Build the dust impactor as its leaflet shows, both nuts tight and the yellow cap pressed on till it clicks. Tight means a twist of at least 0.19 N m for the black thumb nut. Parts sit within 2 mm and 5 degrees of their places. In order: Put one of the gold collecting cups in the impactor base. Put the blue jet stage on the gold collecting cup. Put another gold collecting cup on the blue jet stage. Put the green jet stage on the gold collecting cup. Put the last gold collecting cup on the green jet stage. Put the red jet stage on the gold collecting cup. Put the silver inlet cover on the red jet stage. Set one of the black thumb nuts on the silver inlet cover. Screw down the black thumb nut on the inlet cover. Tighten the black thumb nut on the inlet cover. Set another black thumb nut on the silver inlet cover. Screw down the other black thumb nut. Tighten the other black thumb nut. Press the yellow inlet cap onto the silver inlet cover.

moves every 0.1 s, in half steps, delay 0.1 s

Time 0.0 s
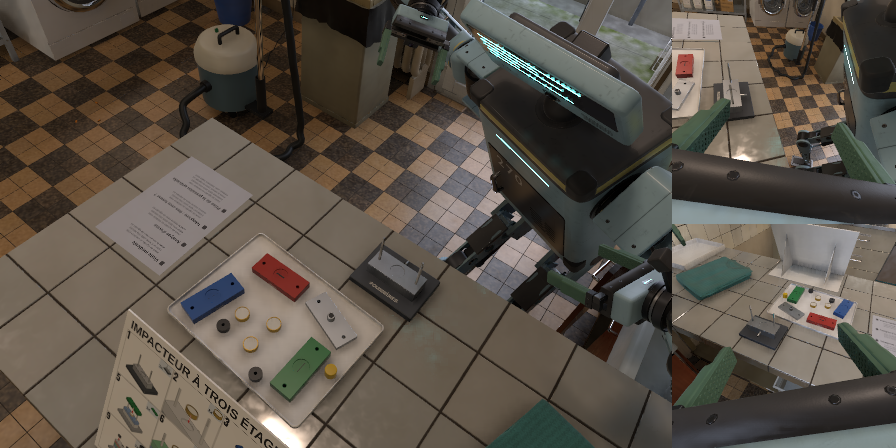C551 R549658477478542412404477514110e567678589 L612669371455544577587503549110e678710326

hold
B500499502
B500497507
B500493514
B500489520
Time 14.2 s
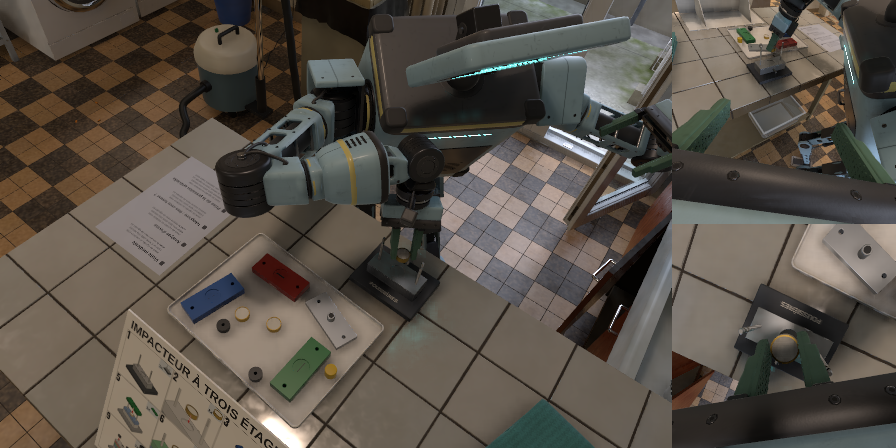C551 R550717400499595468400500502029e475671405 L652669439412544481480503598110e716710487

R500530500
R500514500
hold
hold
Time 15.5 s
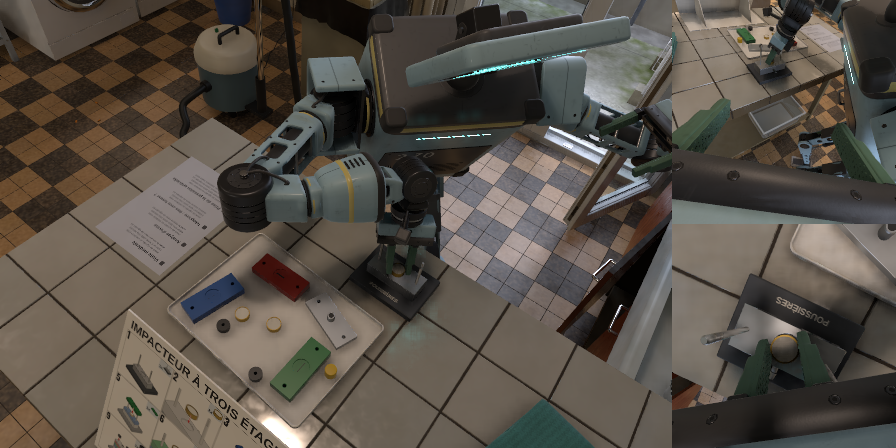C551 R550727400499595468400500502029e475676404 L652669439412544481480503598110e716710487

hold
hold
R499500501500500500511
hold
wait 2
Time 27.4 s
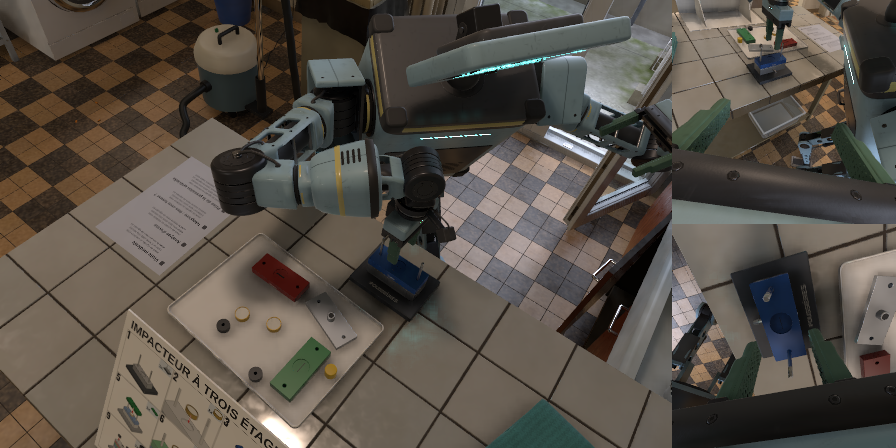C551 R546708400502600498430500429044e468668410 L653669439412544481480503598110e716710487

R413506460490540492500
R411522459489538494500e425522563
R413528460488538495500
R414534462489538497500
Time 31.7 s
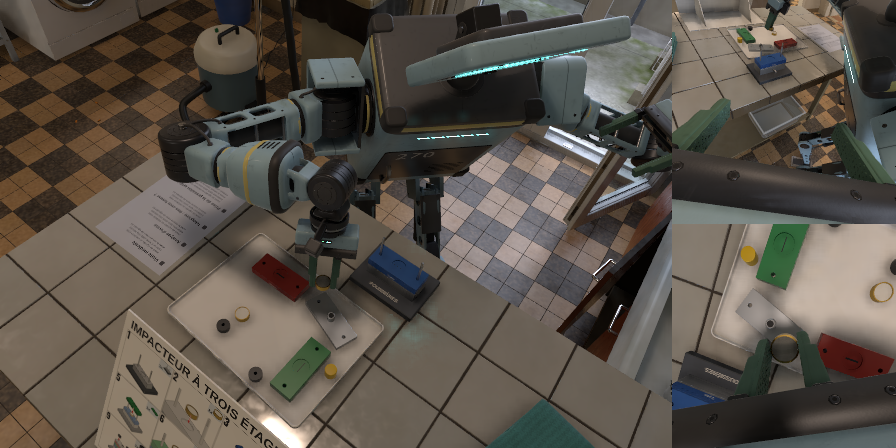C551 R515711385497595469400500508028e447674427 L652669439412544481480503598110e716710487

R593464540500494500500e564462437
R594470542501494499500e572458440
R597480542501494499500
R592496539
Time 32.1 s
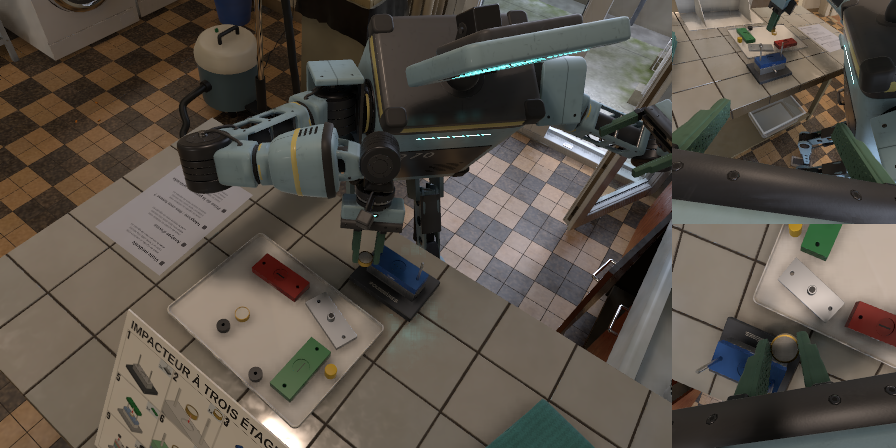C551 R535704394498595469400500504028e463665414 L652669439412544481480503598110e716710487

R579518534500496500500
R554538524
R524558511501498499500
R504560502
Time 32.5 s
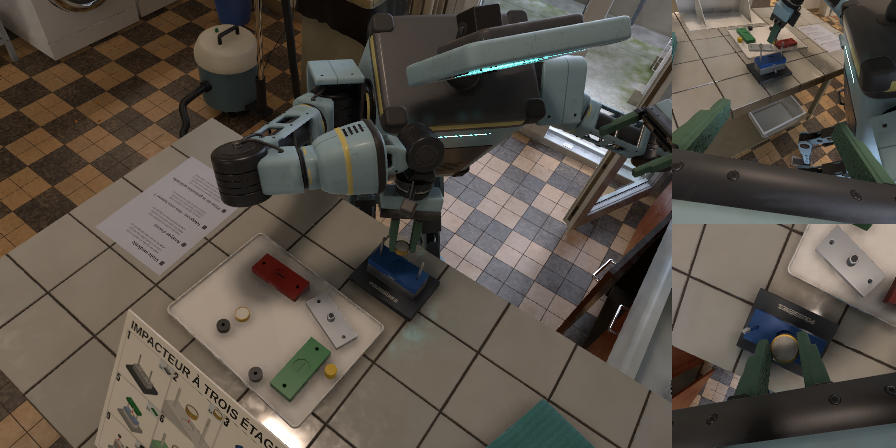C551 R550709401499595469400499502028e475666406 L653669439412544481480503598110e716710487

R499544499e496516498
R500524500e500506500
hold
hold
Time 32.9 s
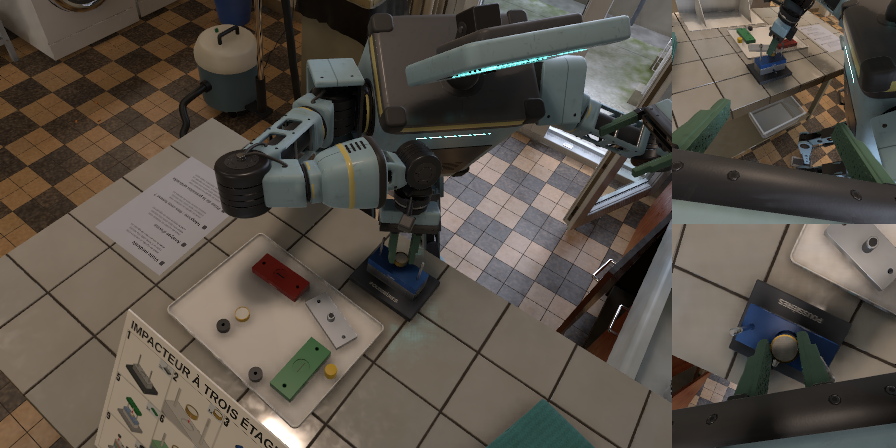C551 R550718401499595469400500502028e474669406 L652669439412544481480503598110e716710487

hold
hold
R500512500
R499522499
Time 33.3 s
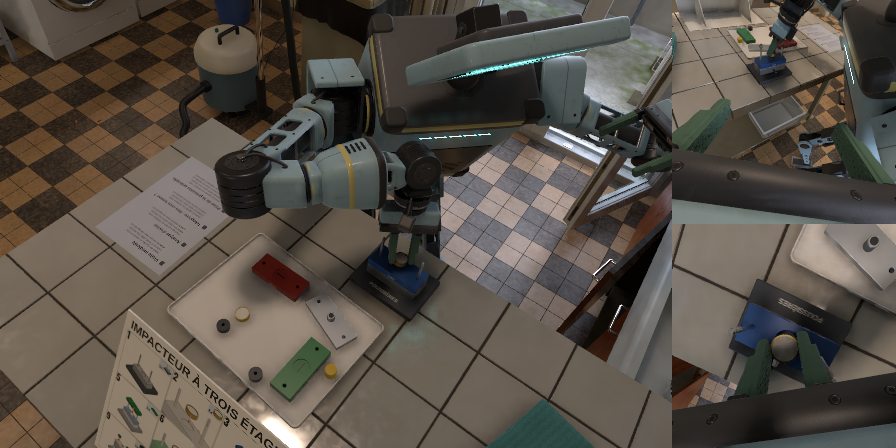C551 R550718401499595469400500502028e474669405 L652669439412544481480503598110e716710487

R499522499
R500516500
R500512500
R500508500
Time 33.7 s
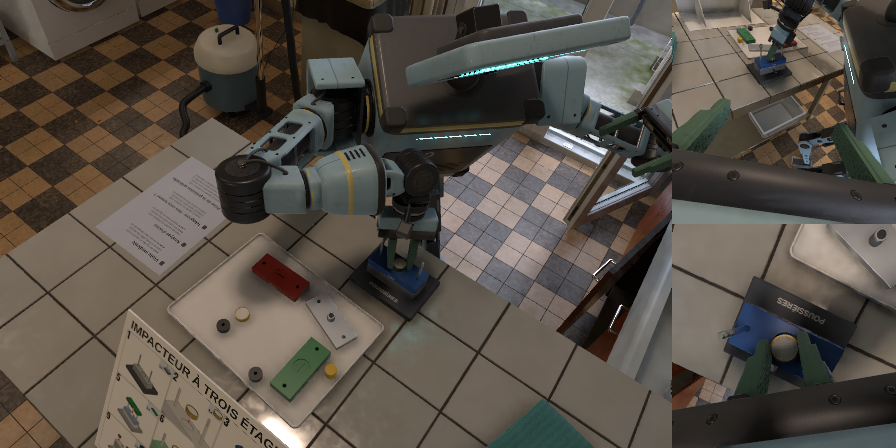C551 R550722401499595469400500502028e474672405 L652669439412544481480503598110e716710487

hold
hold
R500502500500500500511
hold
hold
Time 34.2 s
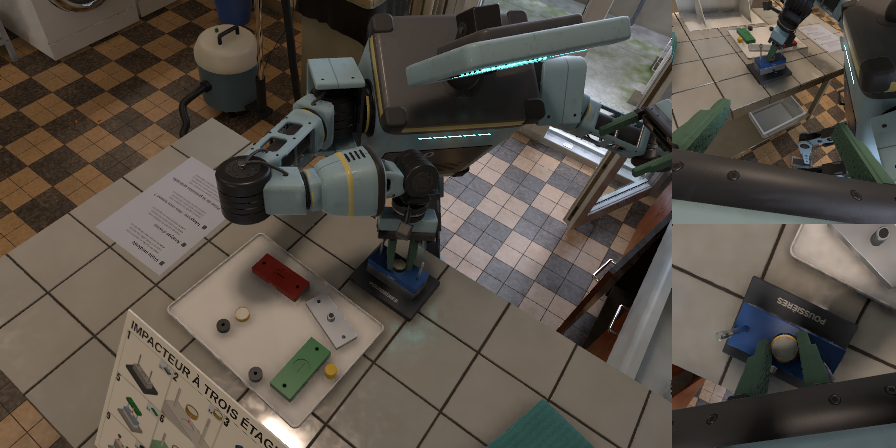C551 R550723401499595469400500502039e474672405 L652669439412544481480503598110e716710487

hold
R500496500
R500474500
R500446500500500500524
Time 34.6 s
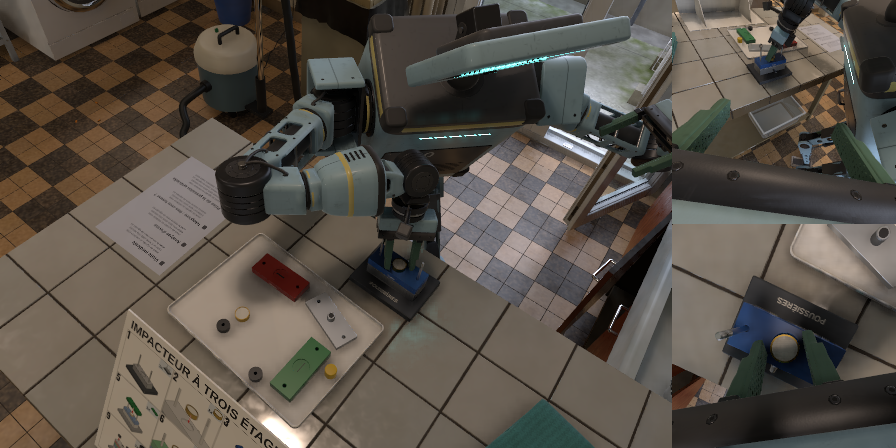C551 R550721401499595469400500502039e474671405 L652669439412544481480503598110e716710487

R497424497503504500500
R489418491506510500500e494456514
R466444469507516499500e472476523
R443482443510522499500
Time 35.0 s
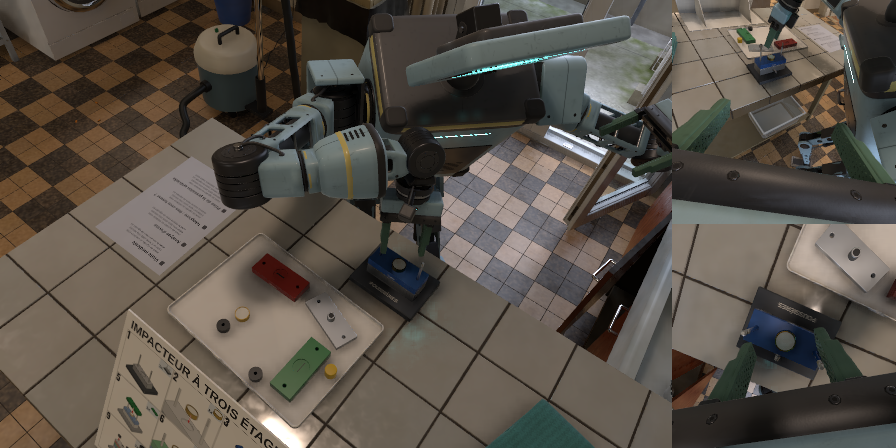C551 R547706397498596472400500509063e472664408 L653669439412544481480503598110e716710487

R431508433513526499500
R431520433511524498500
R434528433509524498500
R435534434509522498500
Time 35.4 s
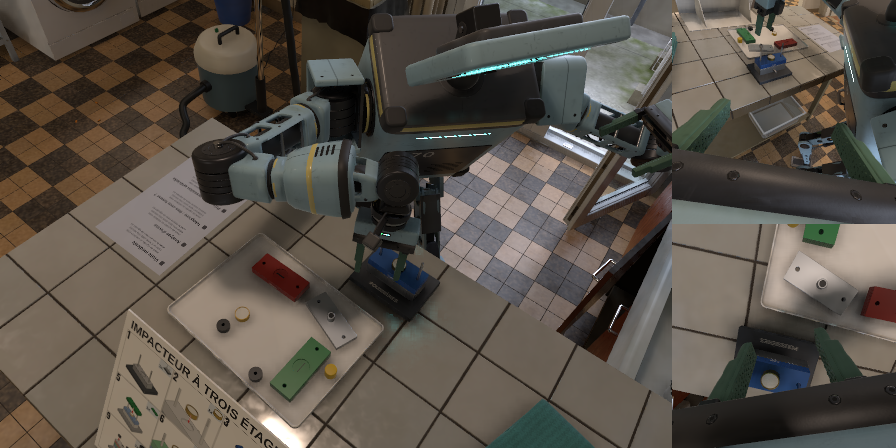C551 R532709383495598482404500527063e462670413 L652669439412544481480503598110e716710487

R437536436510522496500
R437538436510524496500
R439540436510524496500e484514509
R439540436509522495500
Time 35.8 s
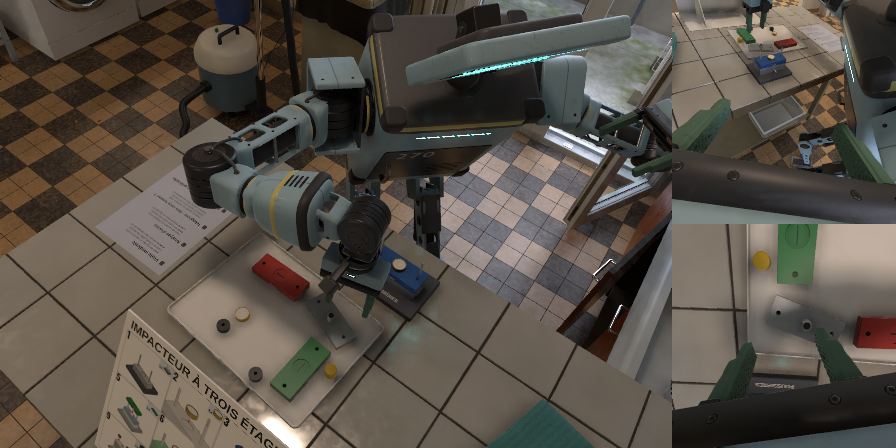C551 R518718369495599491410500543063e458675416 L652669439412544481480503598110e716710487

R439538436507522496500
R439538436507522496500
R445534442506520495500
R454530452506518495500
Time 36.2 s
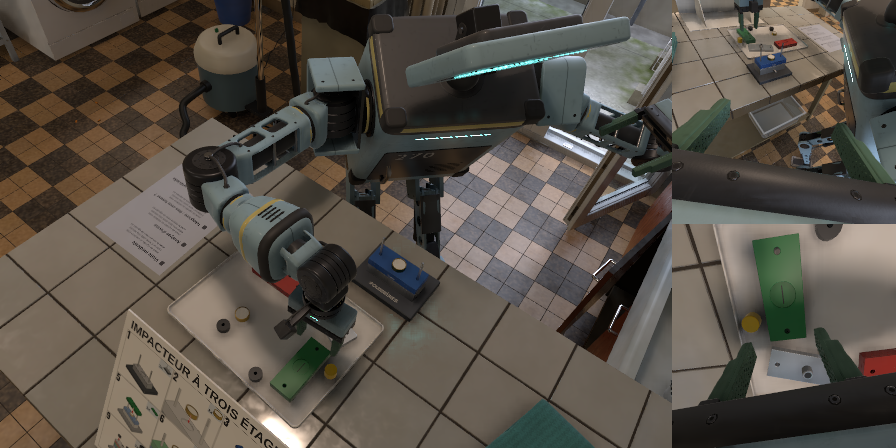C551 R505726355498600498418500557063e458679416 L652669439412544481480503598110e716710487

R470520467503512497500
R484510482501506499500
R493502493
R499500499500502500500
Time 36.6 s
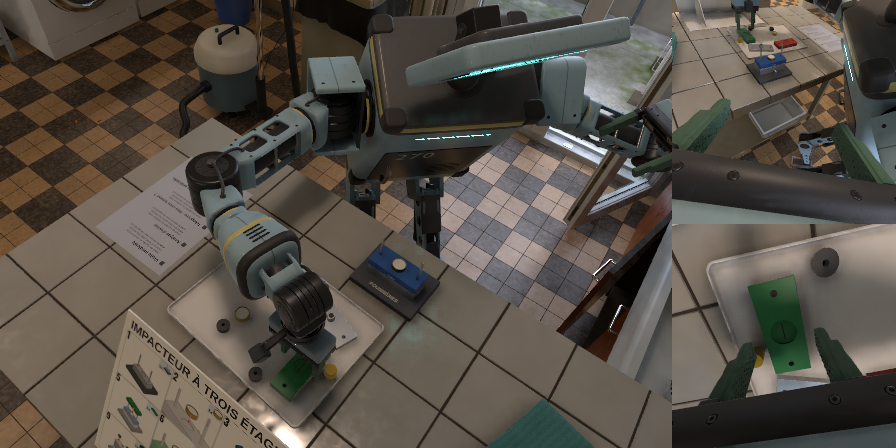C551 R501729351500600500422500562063e459680415 L652669439412544481480503598110e716710487

hold
hold
R500520500
R500538500
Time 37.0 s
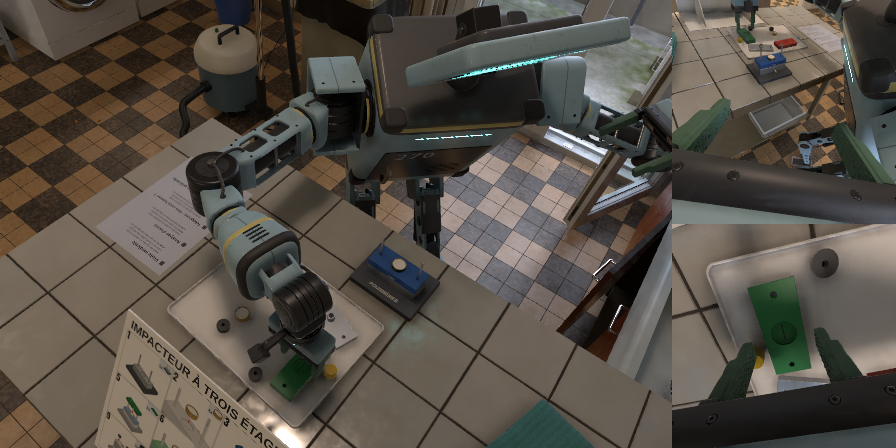C551 R501730351500600500422500563063e459681415 L653669439412544481480503598110e716710487

R500542500
R501532499
R503522500
R500514500
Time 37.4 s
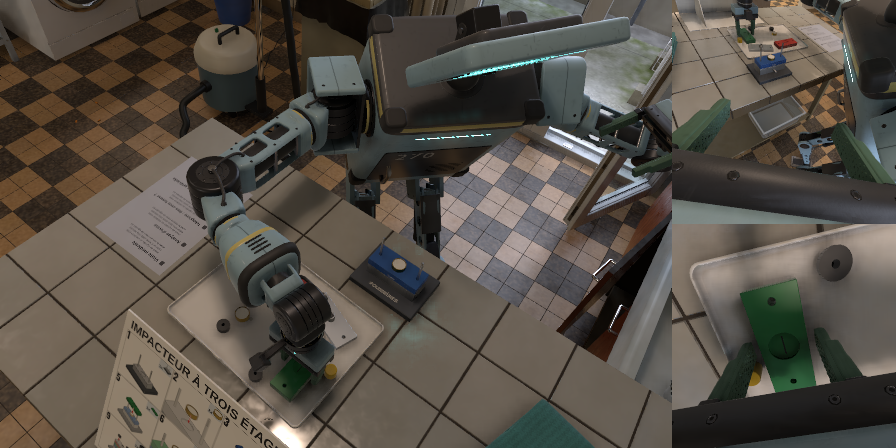C551 R501738351500600500422500563063e458684415 L652669439412544481480503598110e716710487

R500508500
R500504500499500499474
R500500500
R500498500500500500500
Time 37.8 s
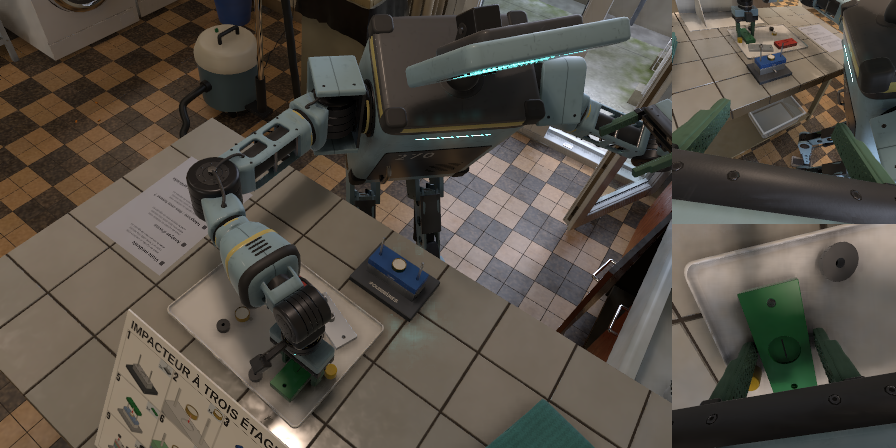C551 R501739351500600500422500562050e458684415 L652669439412544481480503598110e716710487

hold
R500496500
R500476500
R501454501500496500500
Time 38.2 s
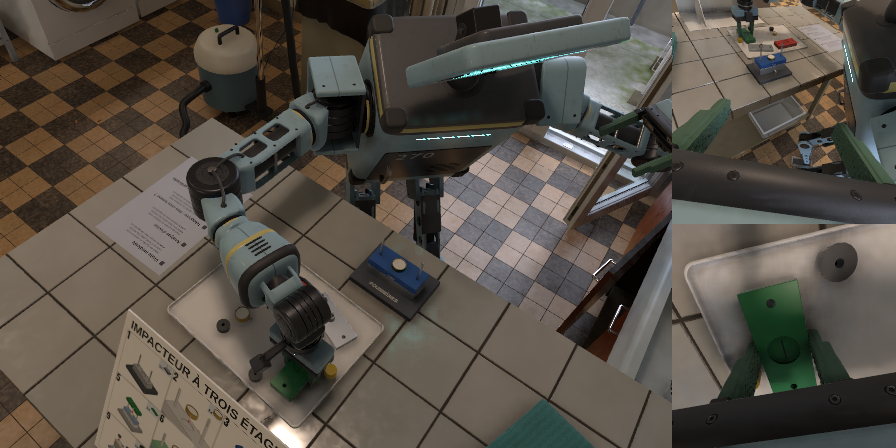C551 R501737351500600500422500562050e458684415 L652669438412544481480503598110e716710487

R508436509500474500500
R519432518500450500500e500470503
R535440533499436501500e498472504
R549454545499432501500e498478504
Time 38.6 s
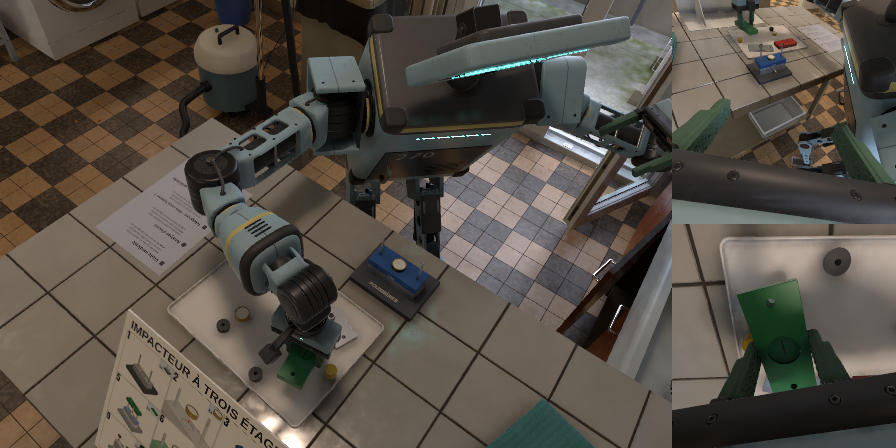C551 R505724354500600499406500535050e458678415 L652668439412544481480503598110e716710487

R554462554501430501500
R558460555501430501500
R558462555500430500500
R558462555501432499500
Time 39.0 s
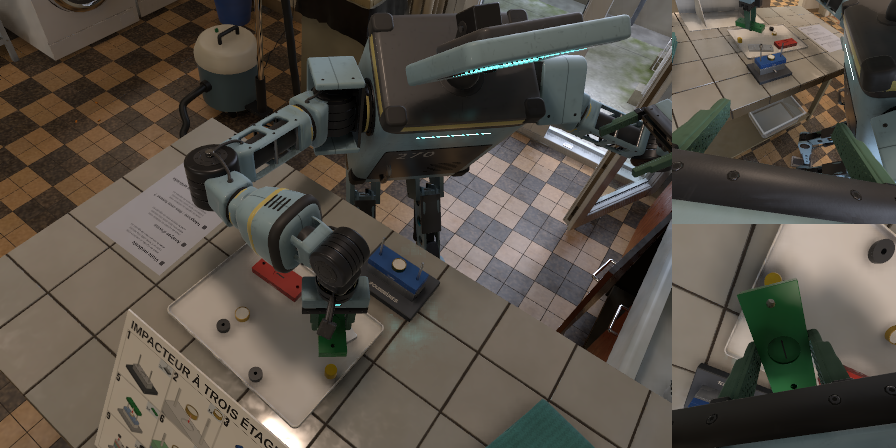C551 R517716366500600499402499482050e459675415 L652669439412544481480503598110e716710487

R557462554501432499500
R557462554500432500500
R553466549501436501500
R547470543501444501500e523478487
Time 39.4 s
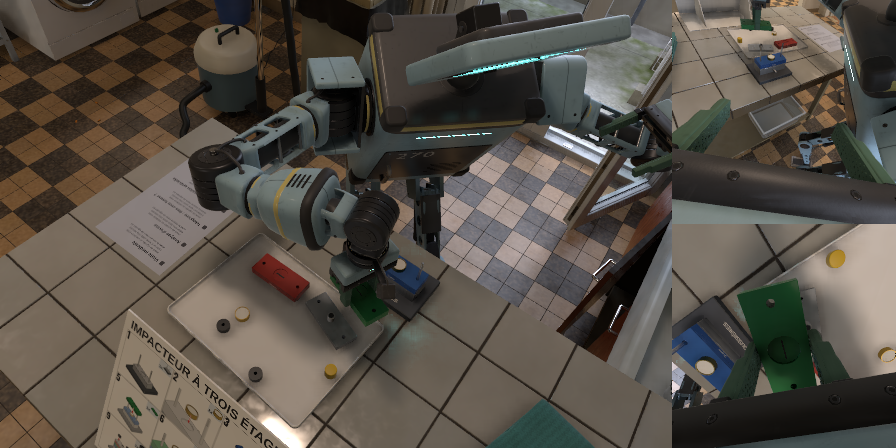C551 R529708378500600500423500437050e463672412 L652669439412544481480503598110e716710487

R532478530500460500500
R519486518500478500500
R508494509500490500500
hold
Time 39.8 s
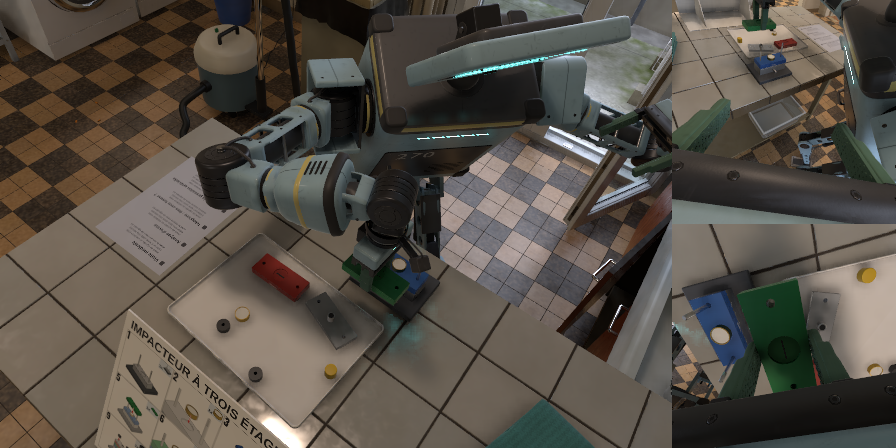C551 R534705382500600500437499422050e466670411 L652669439412544481480503598110e716710487

hold
hold
R517498522
R537500544
R549500558
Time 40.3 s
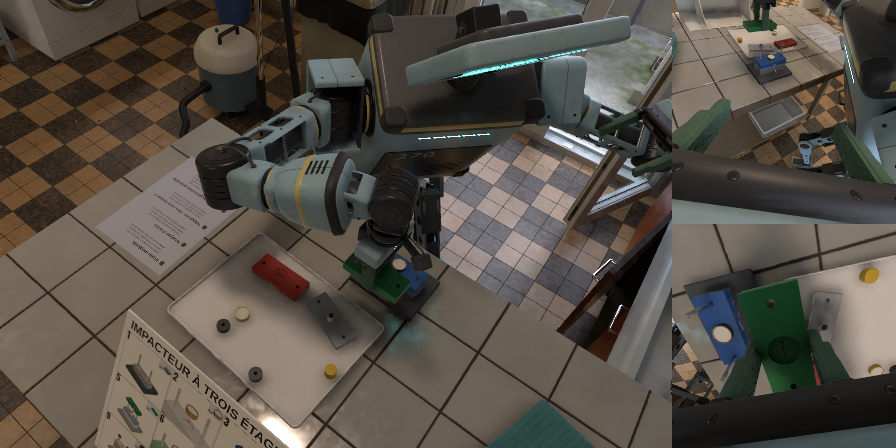C551 R537705386500600500437500422050e467669410 L652669438412544481480503598110e716710487

R552500563501502499500
R549500561
R541502552
R527508532
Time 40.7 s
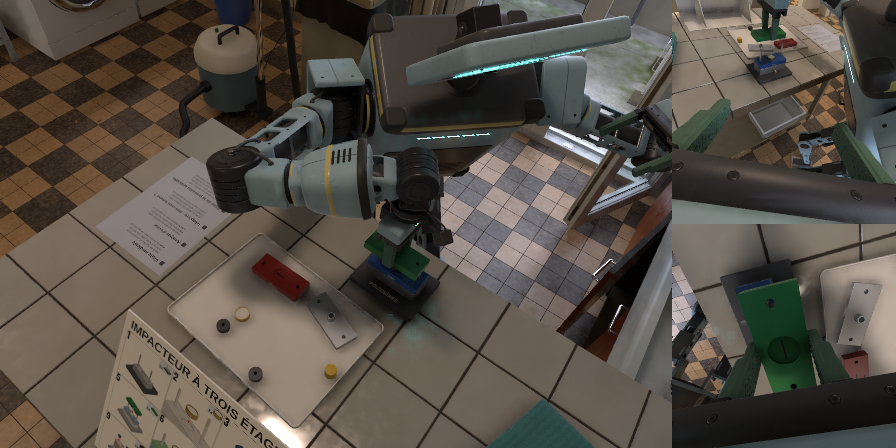C551 R547705399500600500437500423050e474667406 L652669439412544481480503598110e716710487

R513514515
R503518503
R499518501
R499520501
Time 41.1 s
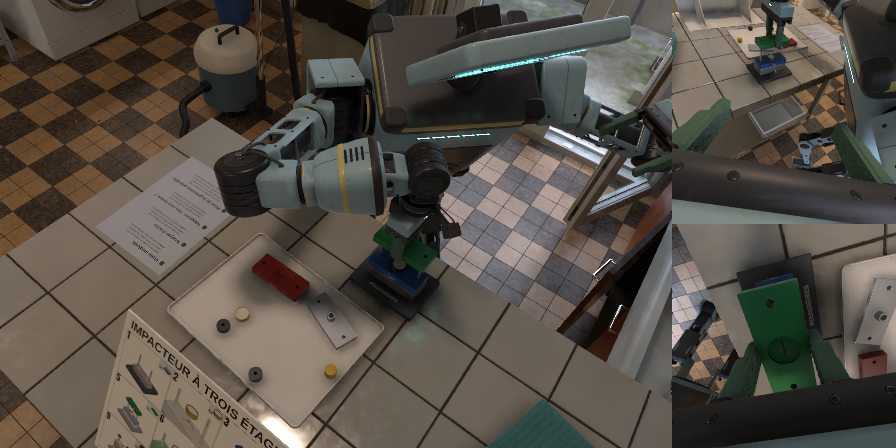C551 R550708402500600500437500423050e474669406 L652669439412544481480503598110e716710487

R500522500
R501522499
R500518500
R500510500
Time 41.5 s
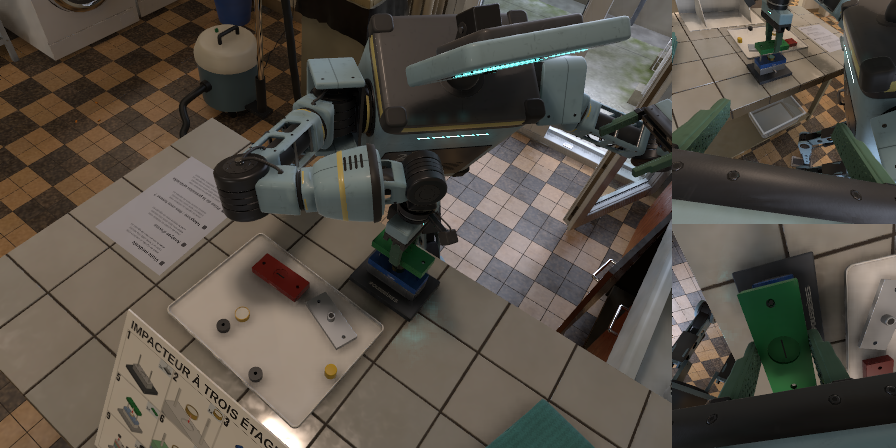C551 R550713402500600500437500423050e474671405 L652669439412544481480503598110e716710487

hold
hold
hold
R500516500e496502501
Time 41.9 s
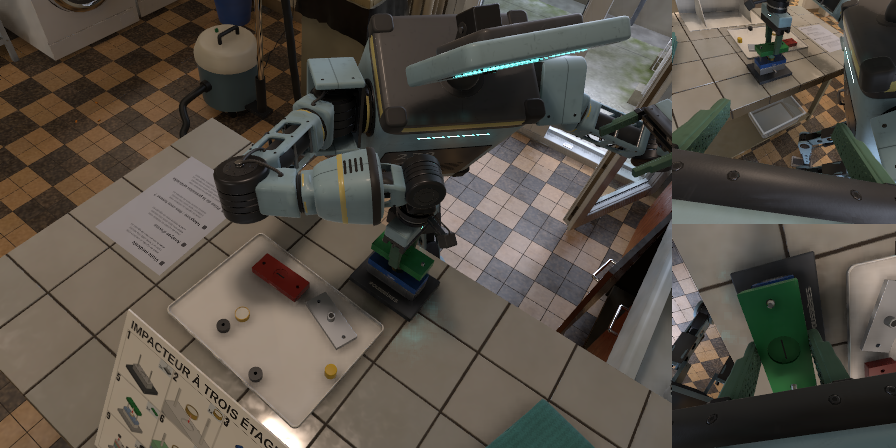C551 R550714402500600500437500423050e474672405 L652669439412544481480503598110e716710487

R500534500e496508501
R500534500e494516500
R500526500e499516499
R500518500e497508500
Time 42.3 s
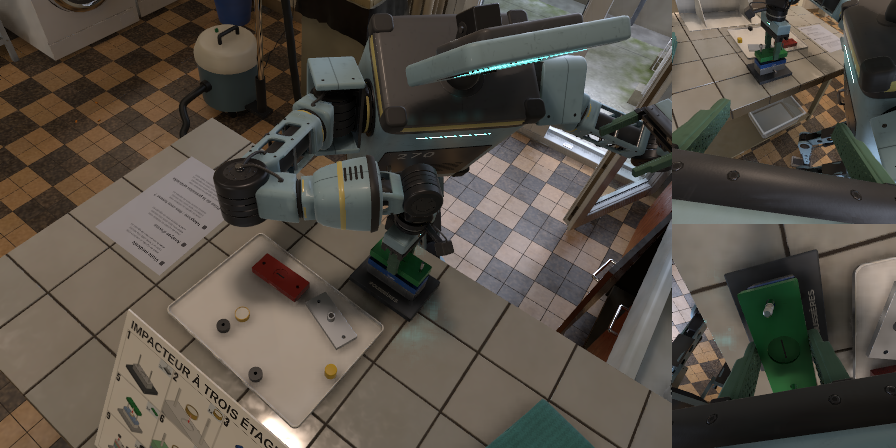C551 R550721402500600500437500423050e473674405 L652668439412544481480503598110e716710487

R500514500
R500506500
hold
hold
R500504500499500501511
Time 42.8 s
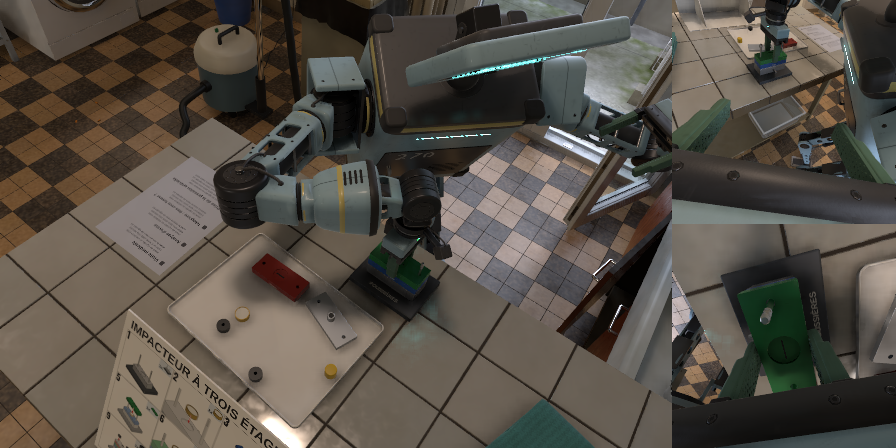C551 R550723402500600500437500423050e473675405 L652669439412544481480503598110e716710487

hold
hold
hold
R500482500
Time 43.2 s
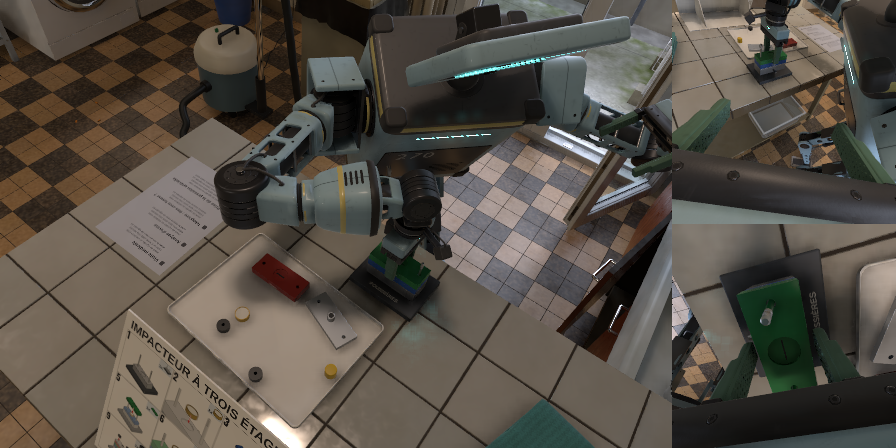C551 R550723402500600500437500423061e473675405 L652669439412544481480503598110e716710487

R500454500
R493430498499506499483
R482416495496516496500
R457434488495528494500
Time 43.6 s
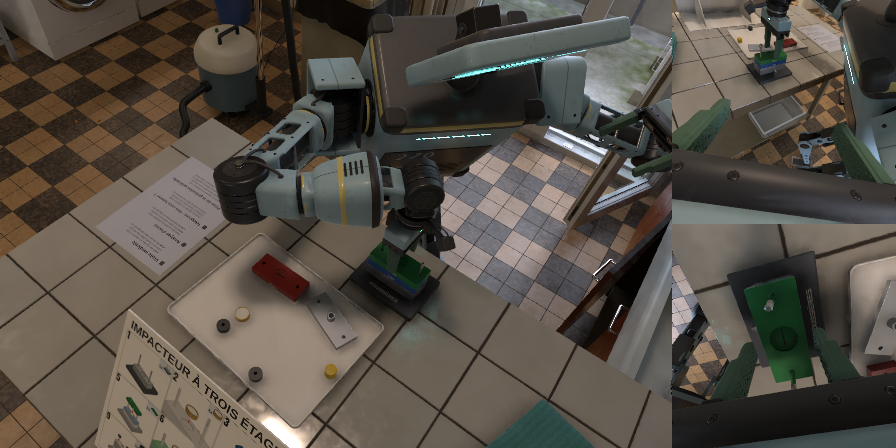C551 R549712401501600499434499425053e472669407 L653669439412544481480503598110e716710487

R425472479495536494500
R402502472493540493500e410518565
R397516469492542494500e410522573
R397522469490542495500e418528577
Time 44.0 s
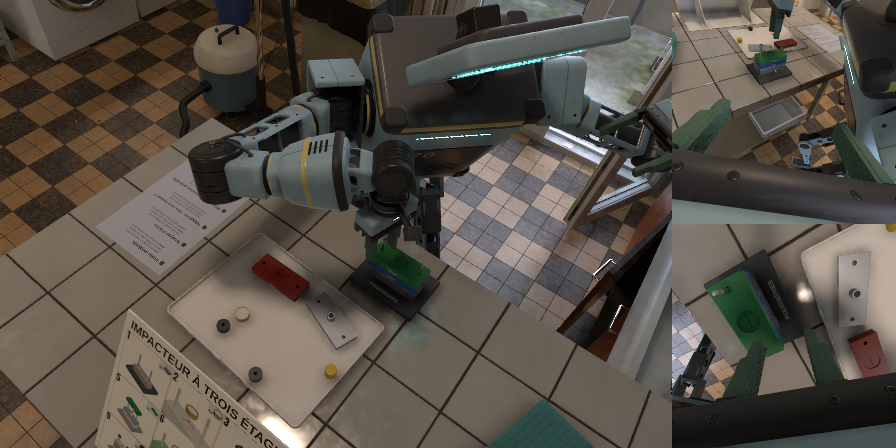C551 R532707396505600493416500445044e455671420 L652669439412544481480503598110e716710487

R400530469490540495500e430532577
R401534471490540495500e441528578
R401534471490540498500
R401536471489540499500
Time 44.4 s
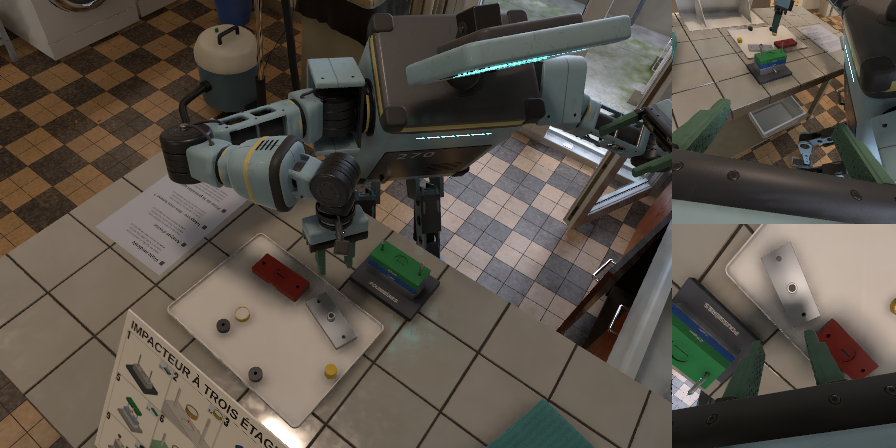C551 R510714390505599484404501474044e441678436 L652669439412544481480503598110e716710487

R401536471489540499500
R401536471489542499500
R400536469489542499500
R405534473490538501500
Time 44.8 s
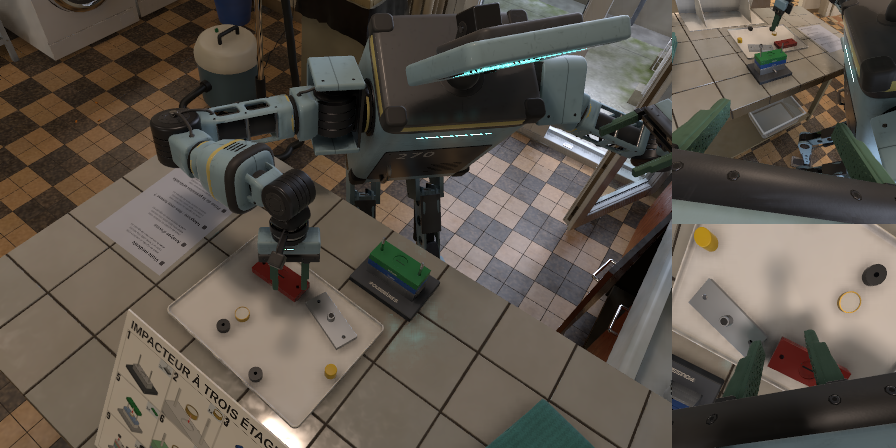C551 R489722383499597476400500504044e434682451 L652669439412544481480503598110e716710487

R411530476491536502500
R432524481491528502500
R457516488494518503500
R478506493
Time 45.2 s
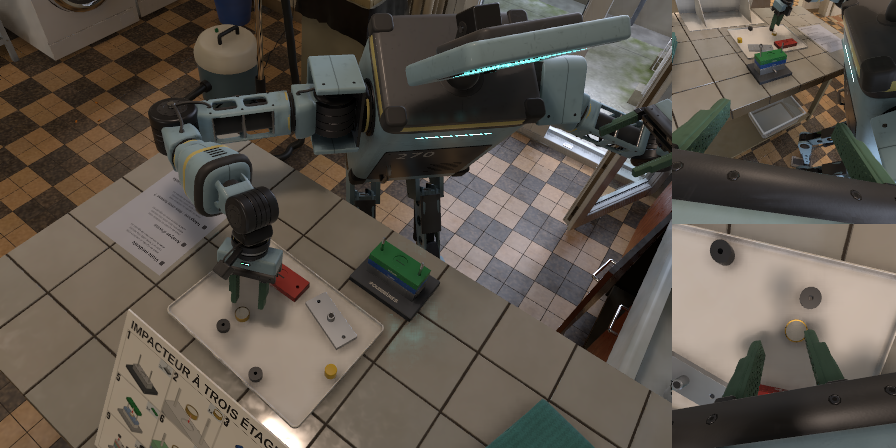C551 R471728378492595471404500528044e432683458 L652669439412544481480503598110e716710487

R492502497500502500500
R499500499500502500500
hold
hold
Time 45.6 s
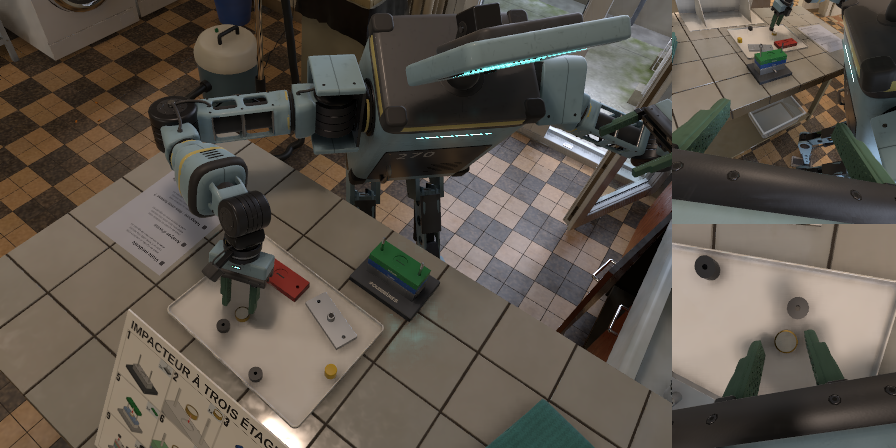C551 R469728378491595471405500530044e432683458 L652669439412544481480503598110e716710487

R501520499
R501538499
R501538499
R500530500
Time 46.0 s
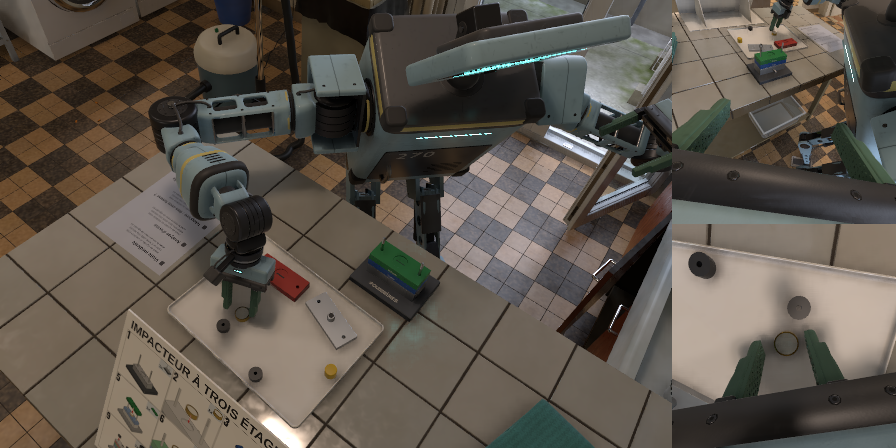C551 R470733378491595471405500530044e432684458 L652669439412544481480503598110e716710487

R500522500
R500516500
hold
hold
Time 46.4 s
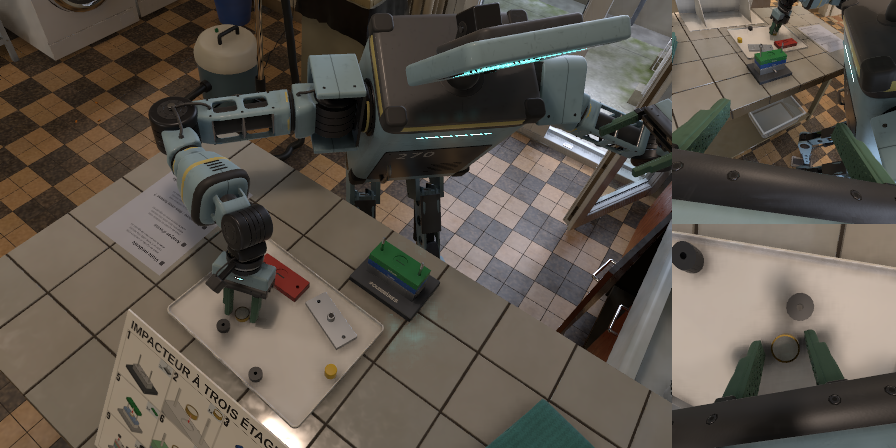C551 R470738378491595471405500530044e432684458 L652669439412544481480503598110e716710487

R500500500500500500479
hold
hold
hold
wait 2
